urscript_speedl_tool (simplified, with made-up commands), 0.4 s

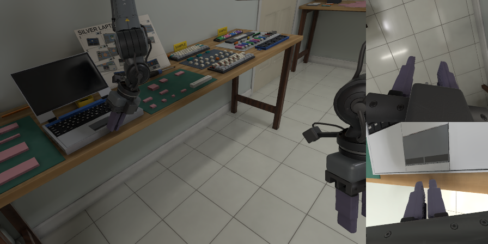R -267 411 627, -52 84 -13, 54 45 71, 10. L 274 378 237, 8 95 -30, -96 0 -27, 41. Base. Camera 446, -5 55 83, 100 8 0

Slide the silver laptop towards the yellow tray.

right: speedl(in_tool([0.007, -0.026, -0.158, -0.14, -0.01, 0.00]), a=5)
right: rq_move(129)
left: speedl(in_tool([0.000, 0.000, 0.000, 0.00, 0.00, 0.00]), a=5)
left: rq_move(144)
set_base([0.000, 0.000, 0.000])
